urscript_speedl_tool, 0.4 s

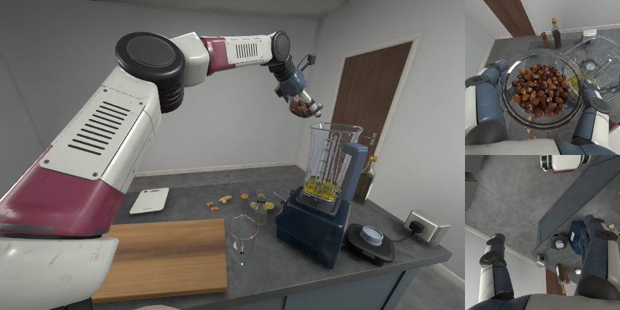R 430 113 96, 0 100 0, -82 0 58, 126, tips 0 -75 145, 23 74 147, 0 74 147, -23 74 147. L 258 35 599, 65 62 43, 28 34 -90, 121, tips 0 72 145, 23 -62 147, 0 -68 148, -23 -51 147. Camera 600, 0 36 93, 100 0 0

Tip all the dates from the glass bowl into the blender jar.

speedl(in_tool([0.000, 0.000, 0.000, 0.00, 0.00, 0.00]), a=5) # right
rq_move(0) # right
set_thumb([0.000, 0.000, 0.000]) # right
set_index([0.000, 0.000, 0.000]) # right
set_middle([0.000, 0.000, 0.000]) # right
set_ring([0.000, 0.000, 0.000]) # right
speedl(in_tool([0.043, 0.028, -0.005, 0.18, -0.24, 0.64]), a=5) # left
rq_move(40) # left
set_thumb([0.000, 0.000, 0.000]) # left
set_index([0.000, 0.000, 0.000]) # left
set_middle([0.000, 0.000, 0.000]) # left
set_ring([0.000, 0.000, 0.000]) # left
